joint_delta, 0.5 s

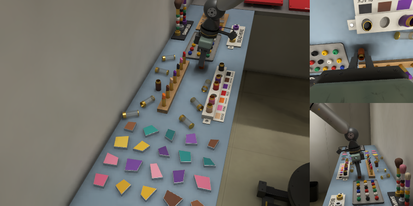R joints 2 49 -2 83 3 40 -5, 674 -32 32, 14 0 -99, -1 100 0, 20. Torso joints 495. Base. Camera 500 1000 689, 26 -72 -64, -95 -32 -3

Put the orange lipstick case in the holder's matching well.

R430417490563493521566480 B500500500
